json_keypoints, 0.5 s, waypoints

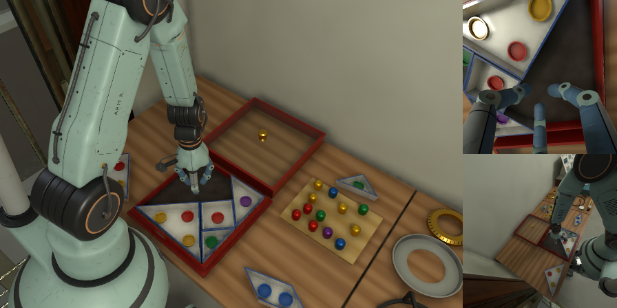R 275 29 73, -8 -9 -99, 70 71 -12, 28, tips 0 -22 147, 18 11 146, -19 11 147. Base. Camera -145 -466 920, 50 43 -75, 64 -77 -1
{"arm": {"points": [284.4, 39.9, 192.3, 258.0, 12.1, 76.0, 291.5, 45.9, 70.3], "thumb": [0.0, -22.2, 146.8], "index": [18.5, 11.4, 146.3], "middle": [-18.9, 11.1, 146.7]}, "base": [0.0, 0.0, 0.000]}

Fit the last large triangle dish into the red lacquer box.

{"arm": {"points": [237.2, 228.7, 193.1, 217.3, 207.8, 74.2, 249.8, 242.7, 72.2], "thumb": [0.0, -22.6, 146.5], "index": [18.9, 11.2, 146.3], "middle": [-18.9, 10.7, 147.0]}, "base": [-0.1, -0.1, 0.000]}
